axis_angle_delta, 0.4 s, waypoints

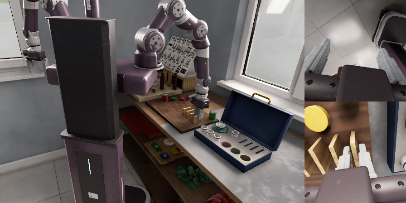R 275 -436 57, 0 0 -100, -75 -67 0, 17. L 204 516 258, 0 0 -100, 0 -100 0, 94. Base. Camera -825 -400 645, 89 19 -42, 22 -97 3

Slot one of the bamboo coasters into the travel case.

right position: 0.0 0.0 -0.2; rotation: -0.77 -0.64 0.03 0.2
left position: 0.0 0.0 0.0
base: 0.0 0.0 0.0
